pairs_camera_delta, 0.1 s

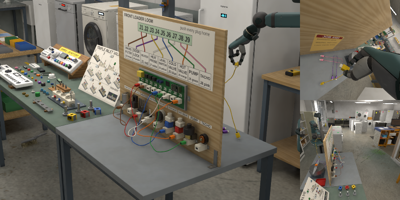R 424 -184 2225, 9 92 37, -91 -7 40, 5, tips 15 33 124, 16 60 126, 7 45 63. Base. Camera 995, -1 -94 -33

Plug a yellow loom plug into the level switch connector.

position x=+1 y=-25 z=-4 rotation rx=-3.2 ry=+7.5 rz=+12.4 grip=-5 thumb thumb_x=+2 thumb_y=+16 thumb_z=-5 index index_x=+2 index_y=-16 index_z=-6 middle middle_x=+0 middle_y=+0 middle_z=+0 | base forward=+0 left=+0 turn_left=+0.0
